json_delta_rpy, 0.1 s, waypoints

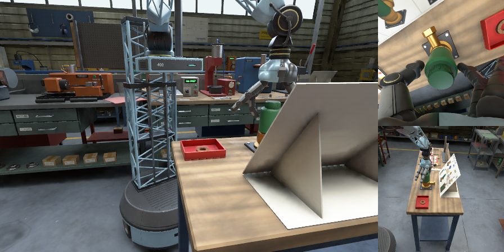R 753 74 142, 1 0 -100, -82 -57 0, 80, tips 0 -53 176, 30 125 157, 0 51 178, -30 124 157. Camera 1103 -518 287, -78 55 -29, 57 82 0

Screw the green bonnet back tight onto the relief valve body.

{"arm": {"position": {"x": -0.8, "y": 0.9, "z": 0.1}, "rotation": {"roll": 0.0, "pitch": 0.0, "yaw": -0.7}, "grip": 0.45, "thumb": {"thumb_x": 0.0, "thumb_y": 6.5, "thumb_z": -3.5}, "index": {"index_x": 0.0, "index_y": 0.3, "index_z": -0.5}, "middle": {"middle_x": 0.0, "middle_y": -6.5, "middle_z": -3.5}, "ring": {"ring_x": 0.0, "ring_y": -0.3, "ring_z": 0.6}}}
